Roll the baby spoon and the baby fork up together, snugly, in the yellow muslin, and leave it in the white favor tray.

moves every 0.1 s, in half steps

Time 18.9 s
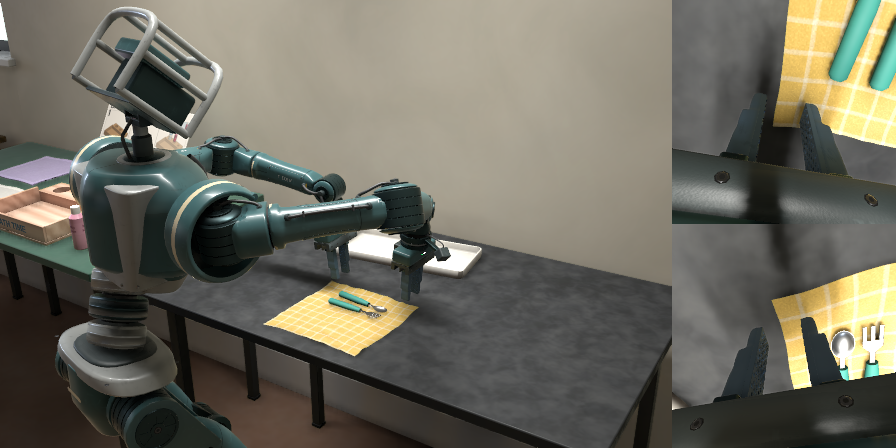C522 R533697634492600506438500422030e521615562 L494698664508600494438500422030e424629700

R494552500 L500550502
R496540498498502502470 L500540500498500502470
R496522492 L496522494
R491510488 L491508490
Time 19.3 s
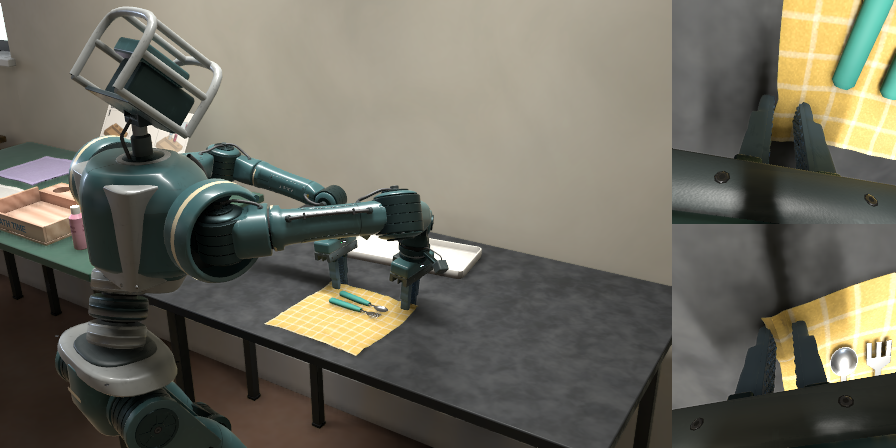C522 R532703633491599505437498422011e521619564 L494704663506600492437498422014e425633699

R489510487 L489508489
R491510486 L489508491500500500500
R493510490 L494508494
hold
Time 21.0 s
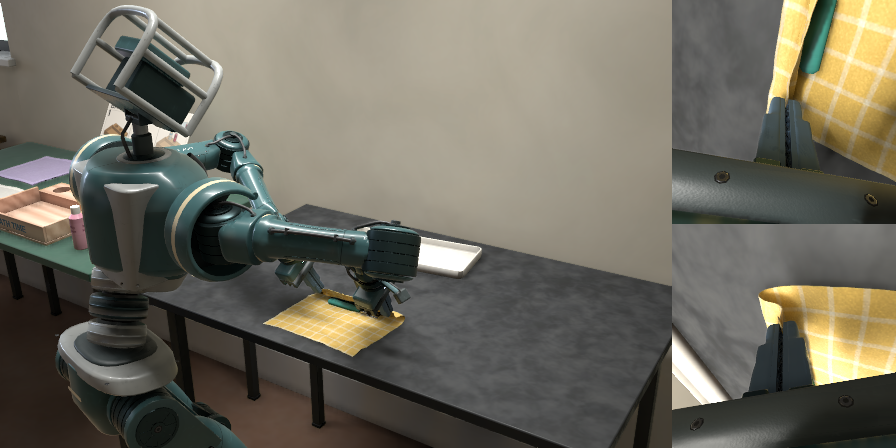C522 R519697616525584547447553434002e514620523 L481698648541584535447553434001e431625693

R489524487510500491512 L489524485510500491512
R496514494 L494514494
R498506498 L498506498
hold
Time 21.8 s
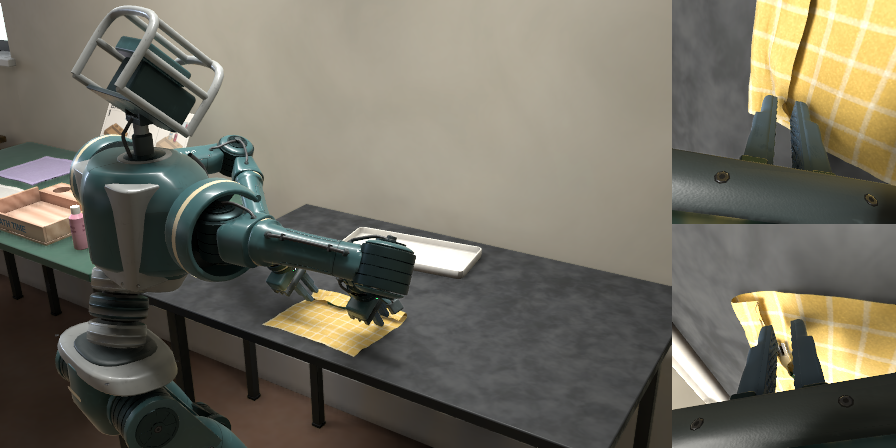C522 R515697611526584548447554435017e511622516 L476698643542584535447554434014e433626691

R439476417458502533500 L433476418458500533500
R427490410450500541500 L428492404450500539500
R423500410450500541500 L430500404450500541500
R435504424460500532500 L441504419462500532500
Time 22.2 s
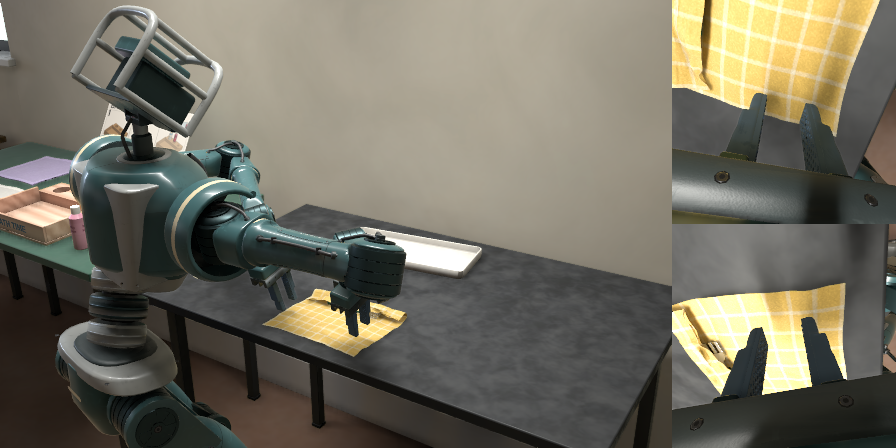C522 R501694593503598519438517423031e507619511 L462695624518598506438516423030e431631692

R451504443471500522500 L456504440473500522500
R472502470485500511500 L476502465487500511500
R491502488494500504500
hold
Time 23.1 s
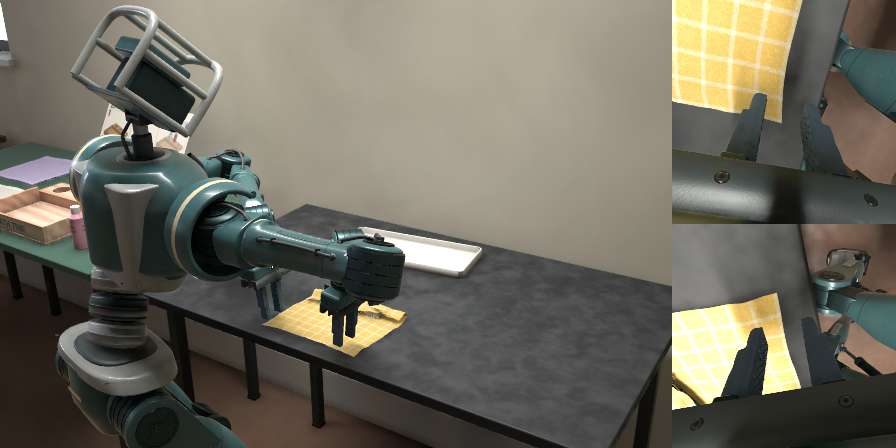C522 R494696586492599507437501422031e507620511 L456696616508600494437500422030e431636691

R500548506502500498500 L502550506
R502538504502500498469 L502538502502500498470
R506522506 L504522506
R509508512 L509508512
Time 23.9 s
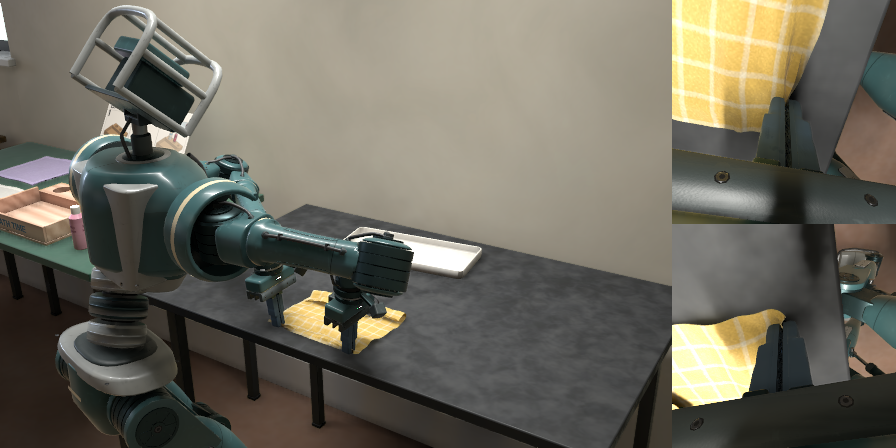C522 R497703590494600508437502422002e511621516 L459704619509599495437502422001e429639692

hold
hold
R513484509496500504500 L509484516496500504500
R525460525492500508500 L518460527492500506500
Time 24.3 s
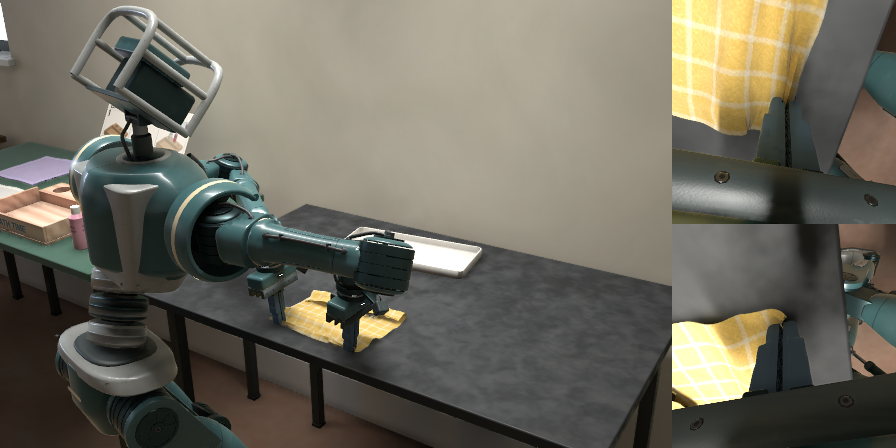C522 R498701591492599506437500422002e511621517 L460701621508599494437500422001e429638693

R541438548488500509500 L533438546488500509500
R552432565488500509500 L544432562488500509500
R565440578488500509500 L556440575489500511500
R571454586486500509500e530470606 L563454580489500511500
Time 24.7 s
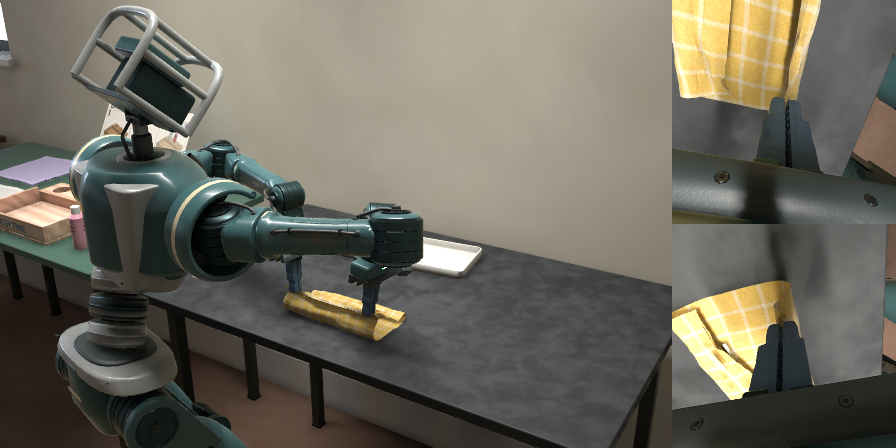C522 R510688605485599498437489423002e517615531 L470689634501599485438489422001e423632701

R573472588486500509500 L565472584487500511500
R573490588486500509500 L563490586487500511500
R571510584486500509500 L563510584489500511500
R569526582488500507500 L561524581491500511500
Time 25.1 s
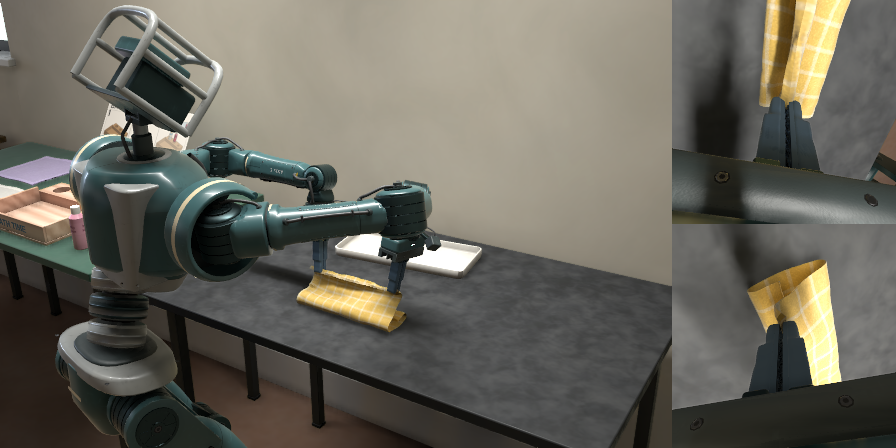C522 R524687623478597489439477424002e521614555 L484687651494597476439477424001e422631702

R564540574490500505500 L554538573492502508500
R558548565492500504500 L548548563494502506500
R549550551494500502500 L541550554496500504500
R540548540494500500500 L533548544498500504500
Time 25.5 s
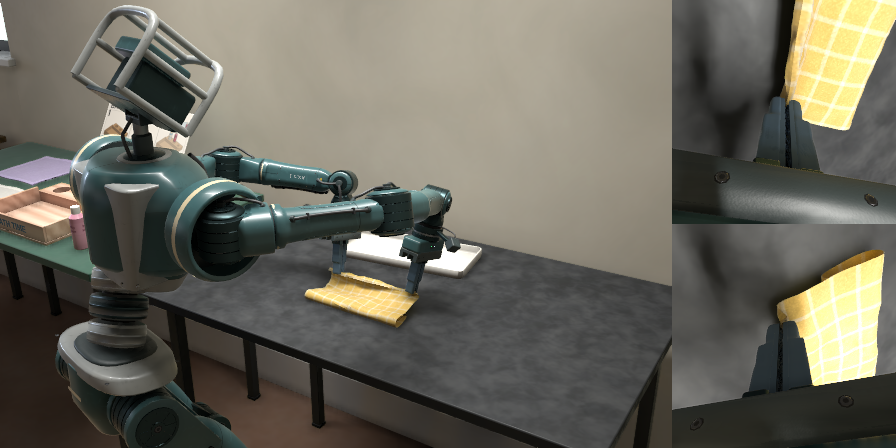C522 R535695637473595485440471426002e518622578 L494696664490595470440471426001e426635697

R530542528 L522542531
R521536519498500498512 L513536521502500502512
R514522507 L507522512
R506510500 L502510504
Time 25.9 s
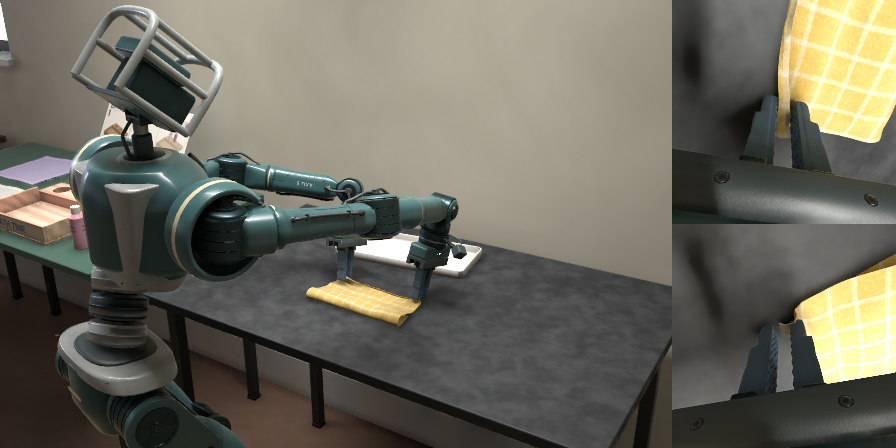C522 R539701641473595484440470426014e513629589 L497702668489595471440470426013e429638693

hold
R502496498 L500498498
R508472502 L502484504
R514446499 L504468508500500500540
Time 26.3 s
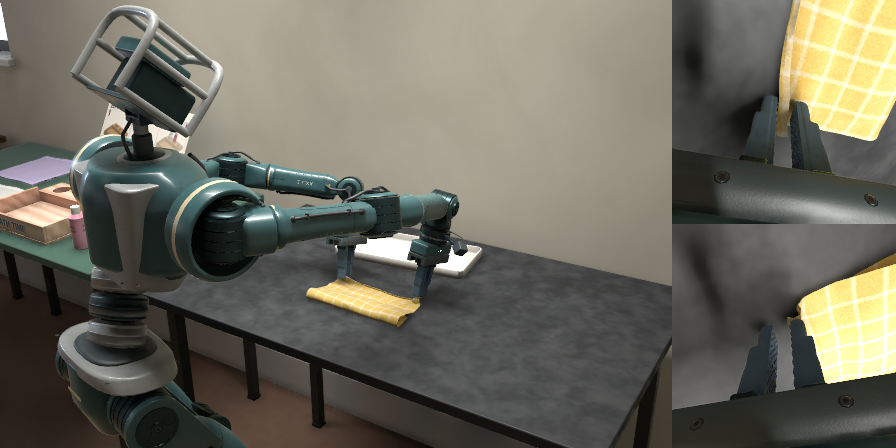C522 R540697641474595483440470426014e514628589 L497700668489595471440471426015e429638693

R513432475504498496500 L506454502502500500540
R505434444506496492540e538436404 L505450490504498500540e502484502
R497444414507494490540e538436370 L508460463508498500500e510474495
R488458401509494487540e526450358 L505478444510498499500
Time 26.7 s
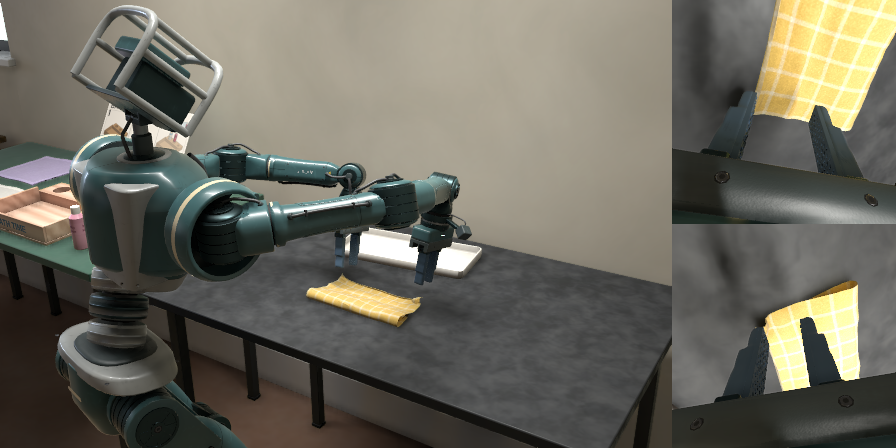C522 R540685628481597487440478423033e520616572 L498691664490596475441474424051e430633693

R486466395511492487500e511462353 L506492432512498499500
R484468395511492487500 L504500428510498499500
R484468395509492485500 L504502428510498499500
R486468395509492485500 L504504430510498499500
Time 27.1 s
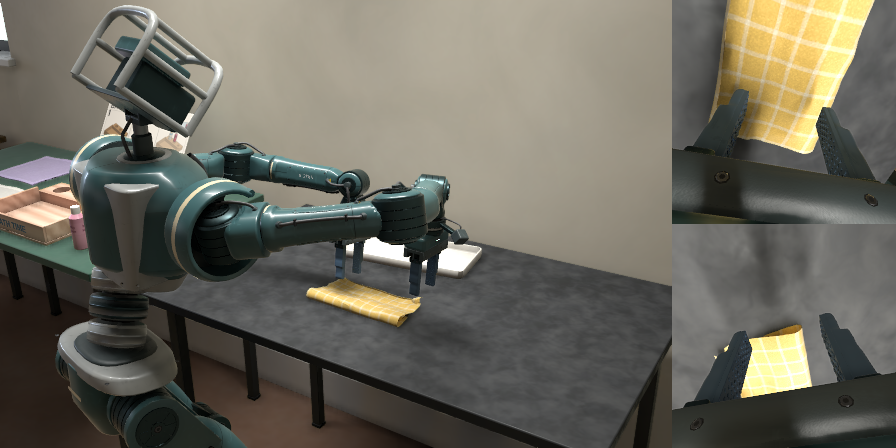C522 R536678606492600494443491418060e520610542 L499691649490598482442480421060e434631688

R486468397509494487500 L504502434510498499500
R486470401507494490500 L503502442508498500500
R487474417506496492500 L501500454506498500500
R490480436504496496500 L502500464
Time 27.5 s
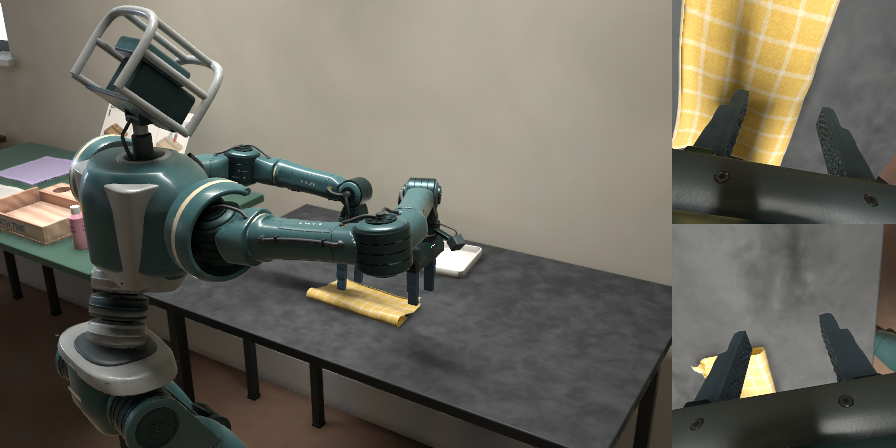C522 R534672587500600500445500416060e511612517 L499691638491599488443485419060e439630681

R496490464 L501500480
R499496486
R500500500498500500500 L500502500
hold
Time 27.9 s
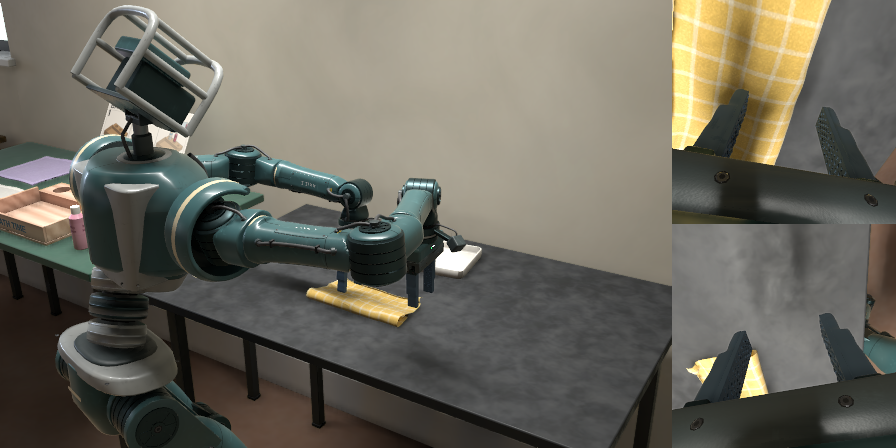C522 R533671584500600500446500416060e508614513 L500691636491599488443485419060e439630680

L500502500500500500503
L502522500
L504546500
L502554500500502500500
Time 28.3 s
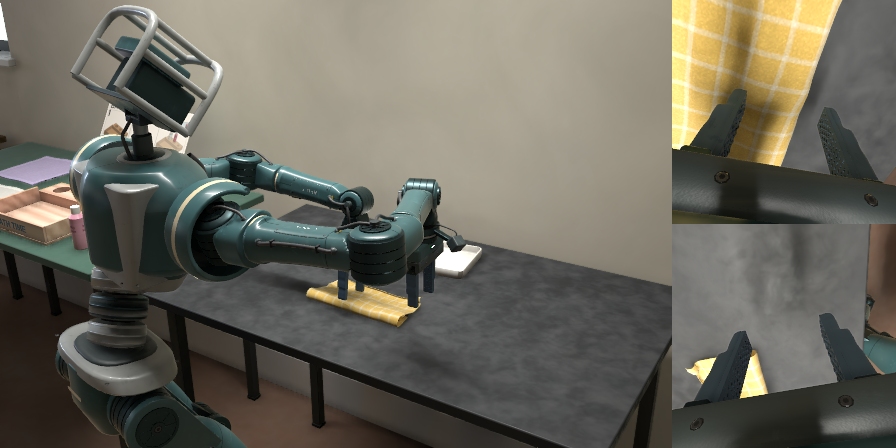C522 R533671584500600500446500416060e508614513 L500697636491599488443485419063e440632679

L500544500500502500495
L500526500500502498500
L502512502502502498495
L502504504502500500495
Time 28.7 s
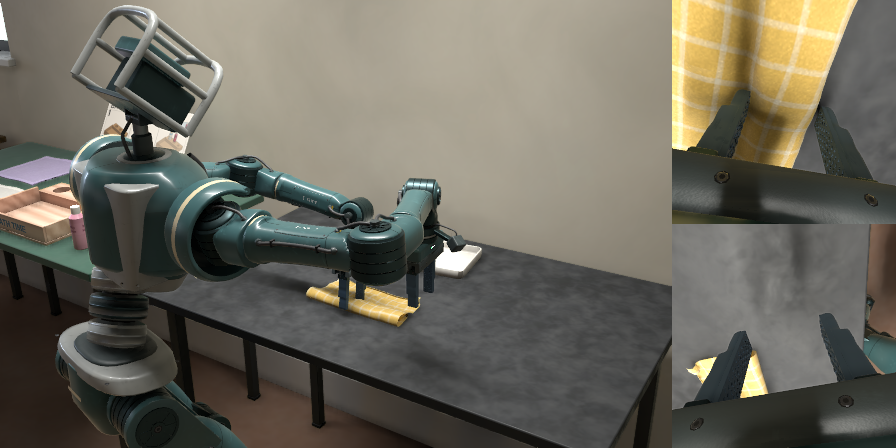C522 R533671584500600500446500416060e508614513 L500702636491599488442486420053e439636678

L502502502
L500502502498500500495
L500502502
L502502502500500500495
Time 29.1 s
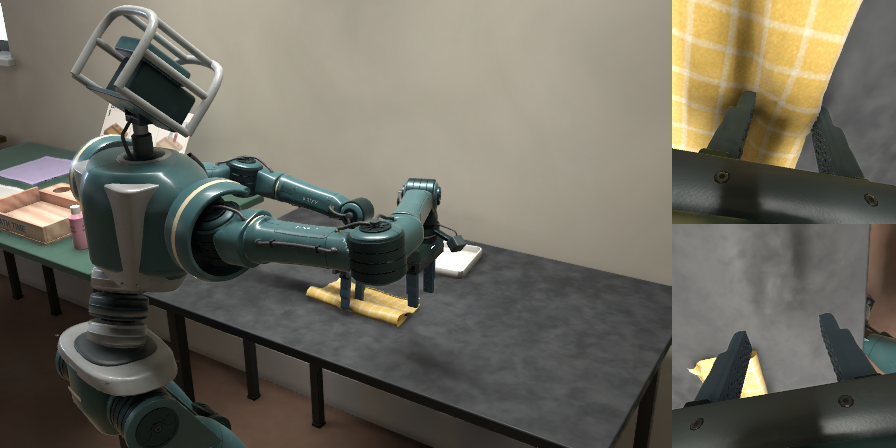C522 R533671584500600500446500416060e508614513 L500703637491599487442485420043e439636678

L502502502
L500502500500500500495
hold
L500500500500500500495
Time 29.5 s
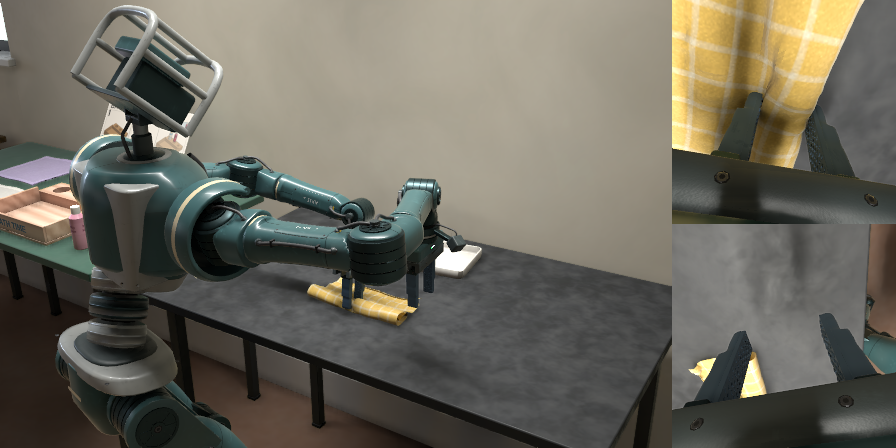C522 R533671584500600500446500416060e508614513 L501703637491599488442485420034e440636677

hold
L500500500500500500495
hold
L500500500500500500495
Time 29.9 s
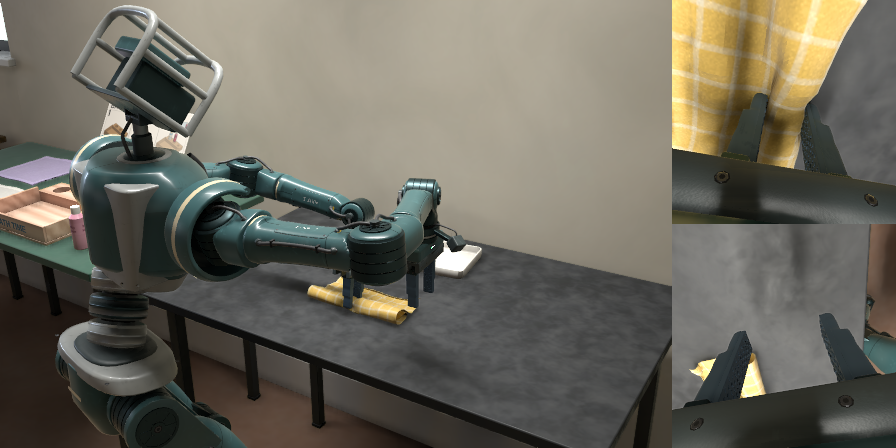C522 R533671584500600500446500416060e508614513 L501703637491599488442485420027e440636677

hold
L500504500500500500495
hold
L500504502500500500495
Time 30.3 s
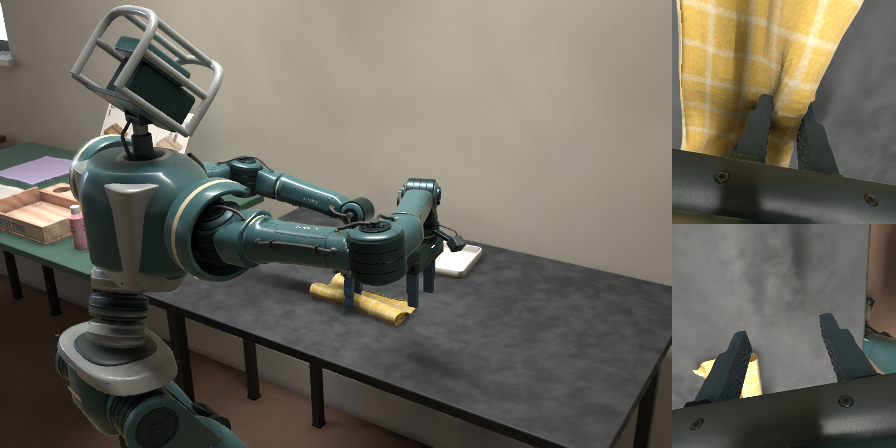C522 R533671584500600500446500416060e508614513 L501702637491599488442485420019e440636677

hold
L500504502500500500495
hold
L500504502500500500495
hold
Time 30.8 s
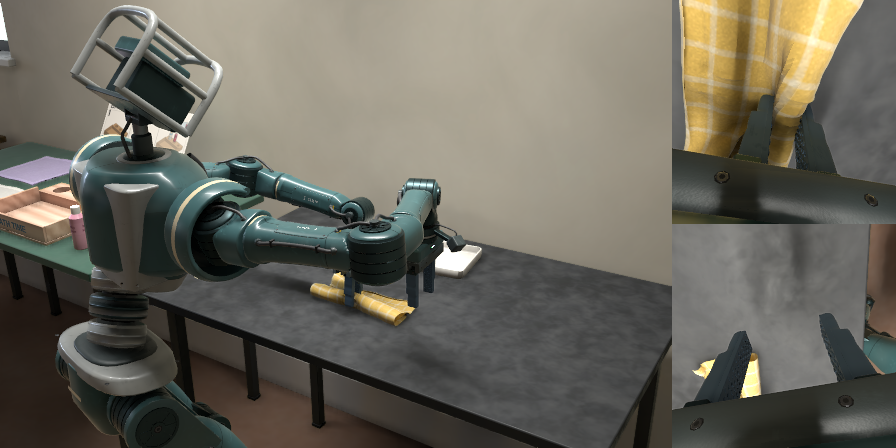C522 R533671584500600500446500416060e508614513 L501702637491599487442485420019e440636678

hold
hold
hold
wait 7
L500476500
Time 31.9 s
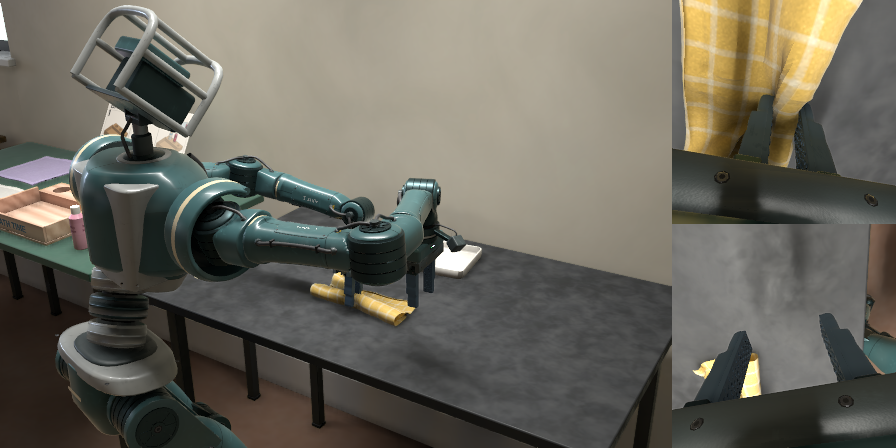C522 R533671584500600500446500416060e508614513 L501702637491599487442485420018e439636678

L498446502
L494412508502498500504
L489396521
L475406552502496500500
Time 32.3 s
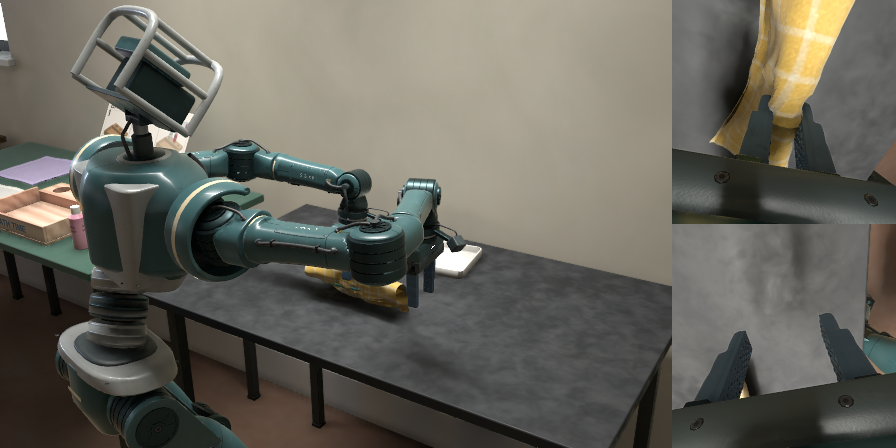C522 R533671584500600500446500416060e508614513 L499684640492599489442486419018e439627682

L459430581502492500500
R500500500 L446462601504488500500
L442488608504488500500
L442502612504486498500
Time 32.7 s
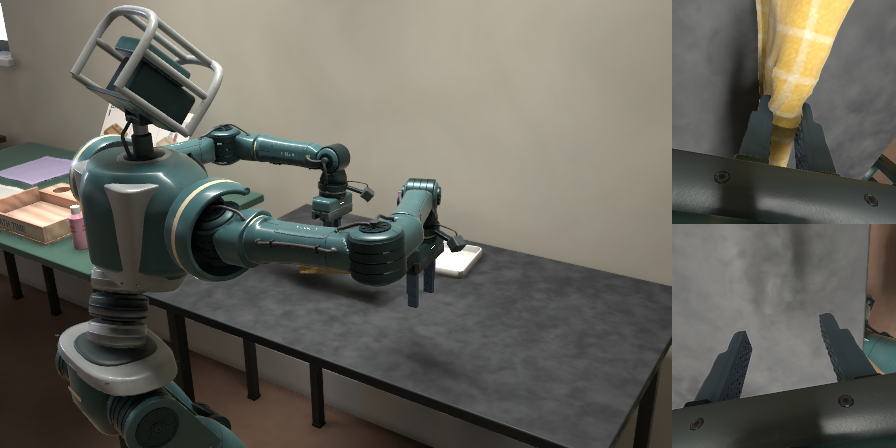C522 R533671584500600500446500416060e508614513 L488677661494599490449489415018e427622698

L443502614506486498500
L441502614506486498500
L441502614506484500500
L443504614506484500500
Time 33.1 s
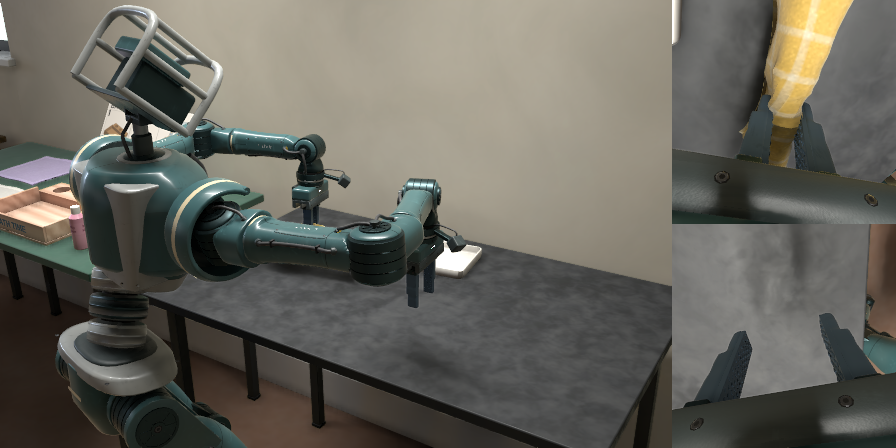C522 R533671584500600500446500416060e508614513 L476677685497600494459493409018e409621712

L442502612508484498500
L442502612508486498500
L440502612506486498500
L442502612504488498500
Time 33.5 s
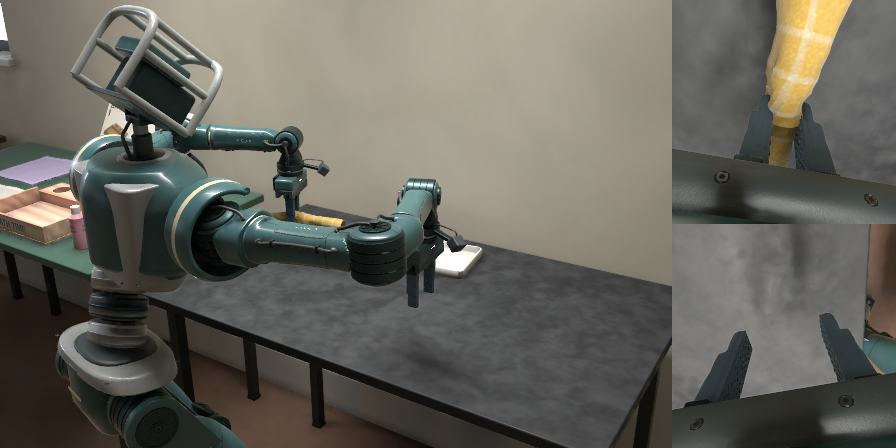C522 R533671584500600500446500416060e508614513 L464678708499600498469498405018e392621719

L444502605504490498500
L453502589504492500500
L464502568504494500500
L482500537
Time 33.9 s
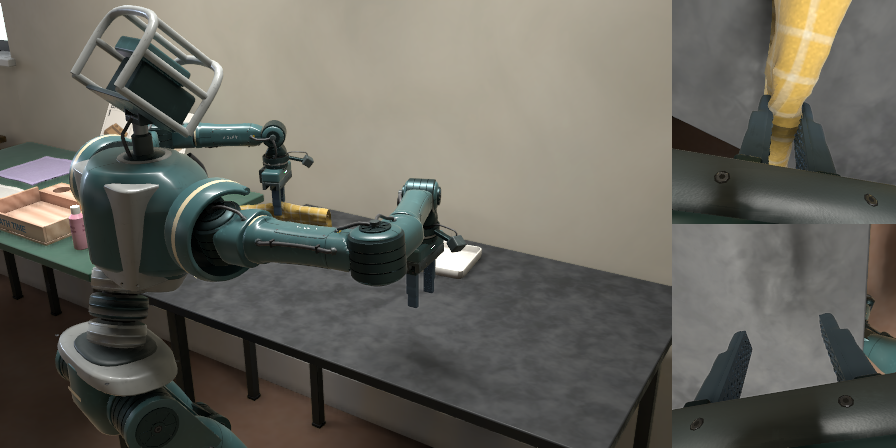C522 R533671584500600500446500416060e508614513 L455678725500600500474500404018e381622721

L495500512
L500500500
hold
hold
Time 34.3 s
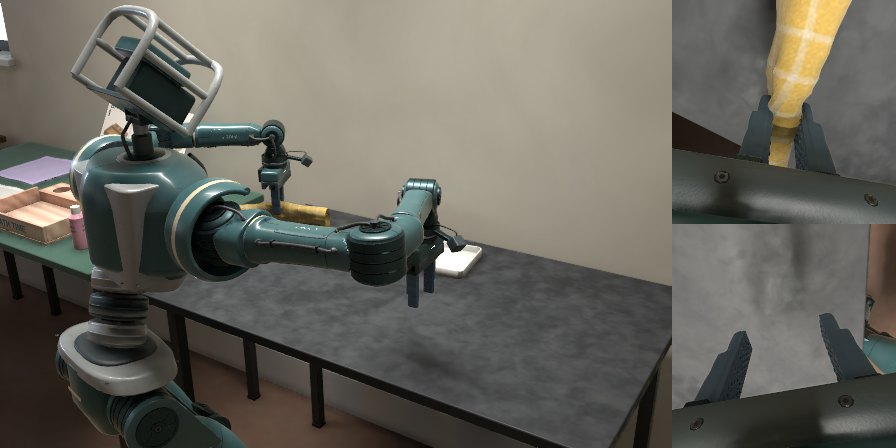C522 R533671584500600500446500416060e508614513 L455678726500600500474500404018e380622721

hold
hold
B500498499
B501497497
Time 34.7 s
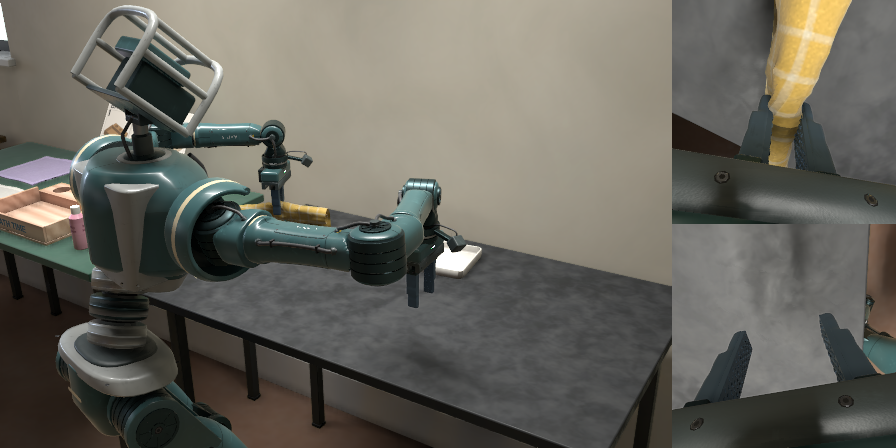C522 R533671583500600500446500416060e508614513 L455678725500600500473500404018e380622721

B501495496
B502494495
B502493494
B503492493
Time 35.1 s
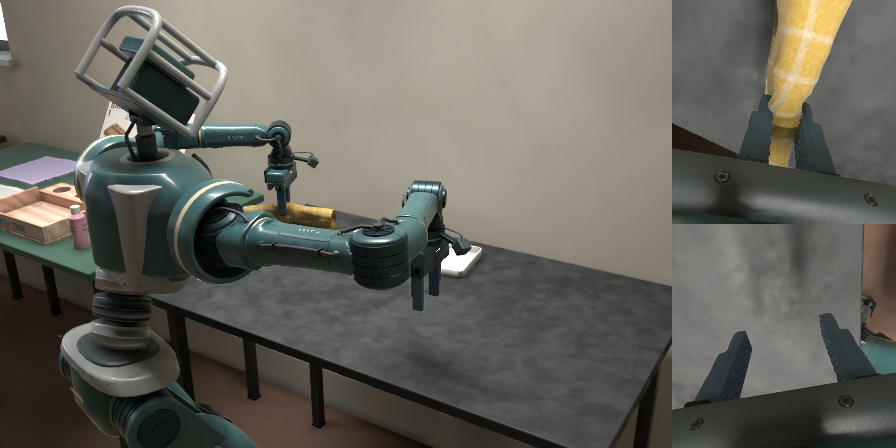C522 R536671579500600500445500417060e509614510 L460678723500600500472500404018e384622720

B503491492
B504490491
B504490491
B503490491
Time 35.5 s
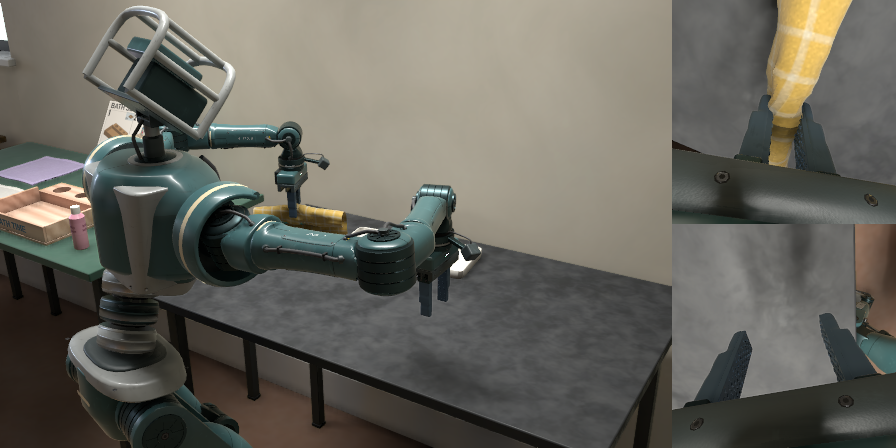C522 R539671574500600500443500418060e511614505 L467678719500600500470500405018e391622718

B503490491
B503490492
B503491492
B503492493
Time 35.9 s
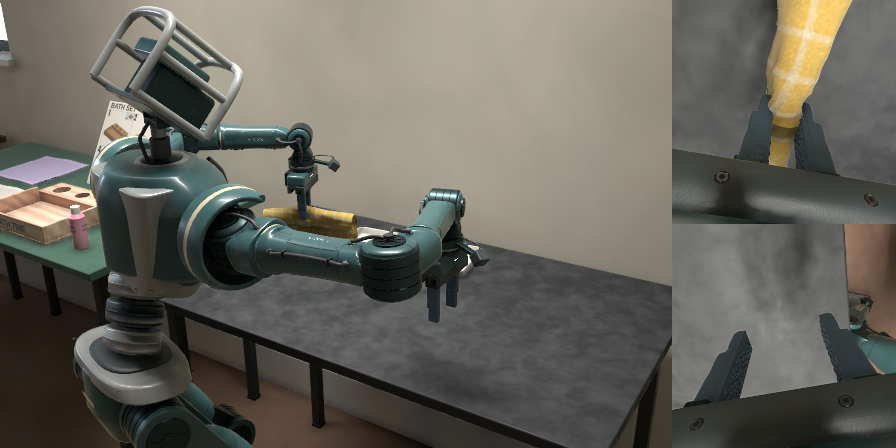C522 R542671568500600500441500420060e512614500 L474678715500600500467500406018e398622716

B503493493
B502494495
B501495496
B501496497
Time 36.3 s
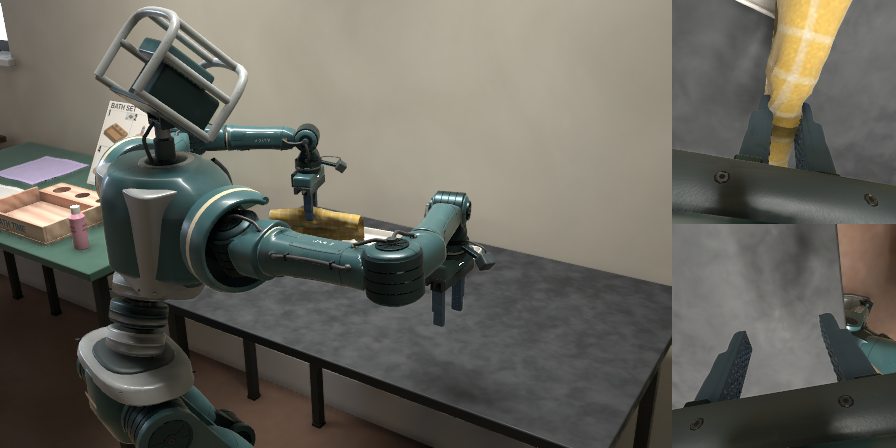C522 R544671565500600500440500420060e513614496 L477678713500600500466500406018e402622714

hold
hold
B501499499
B501497498
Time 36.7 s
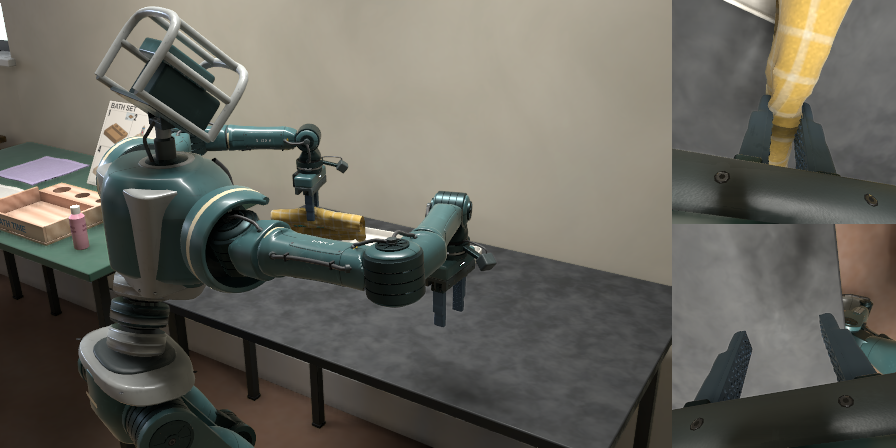C522 R544671564500600500439500421060e513614496 L478678712500600500466500406018e403622714

B501496496
B502495495
B502493494
B503492493
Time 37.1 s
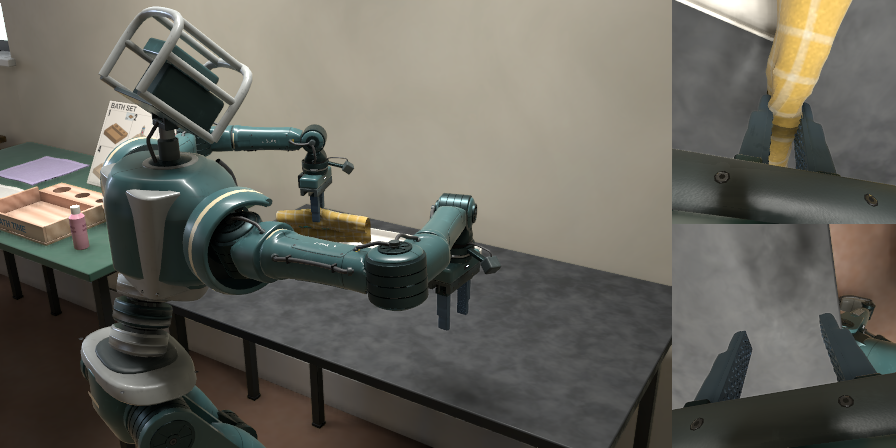C522 R546671560500600500438500422060e514614493 L482679710500600500464500407018e407622713

B503491492
B503491492
B503490492
B504490491
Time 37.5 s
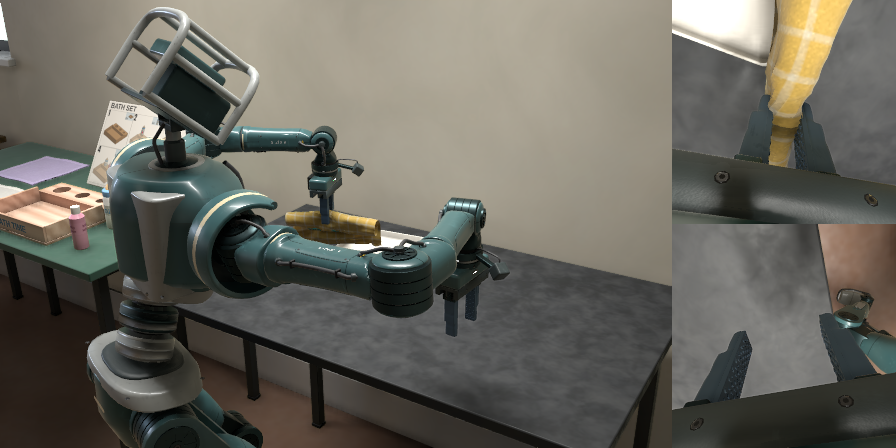C522 R549671554500600500436500423060e515614488 L489678705500600500462500408018e413622710

B504490491
B503490491
B503490492
B503491492
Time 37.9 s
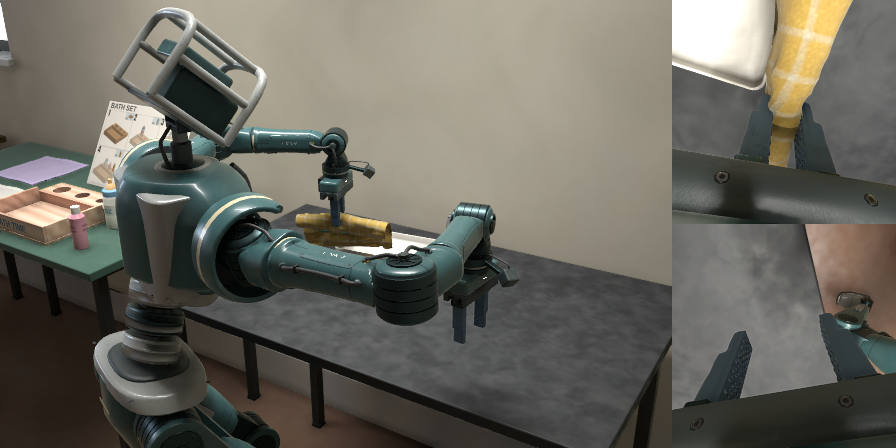C522 R552671548500600500434500425060e516614483 L495678700500600500460500409018e420622708

B503492493
B502494494
B502495496
B501496497
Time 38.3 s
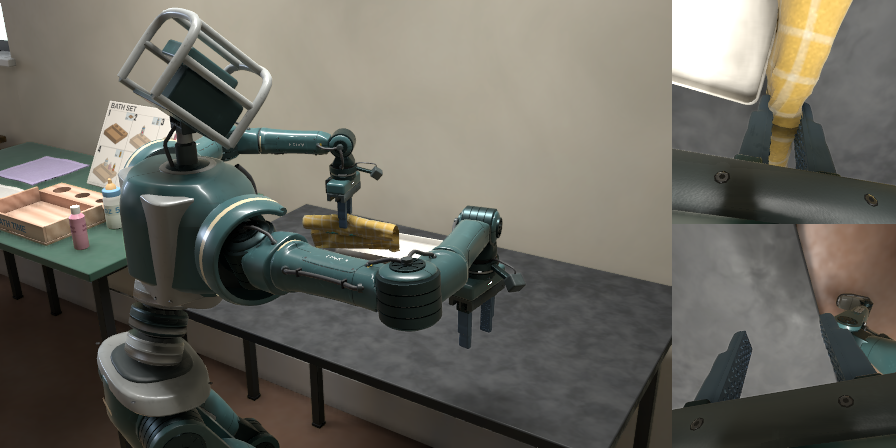C522 R553671544500600500433500426060e517614479 L499678698500600500458500409018e424622706

B501497497
hold
B501499499
B501498499
